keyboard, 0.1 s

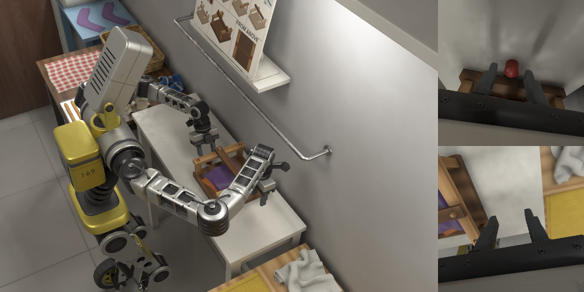R 156 1323 1094, 0 100 0, 47 0 -88, 46. L -25 1454 1414, 16 94 -30, 88 0 48, 46. Base. Camera 1485, 1 70 71, 100 -1 0

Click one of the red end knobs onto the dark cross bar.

L> f3 s1
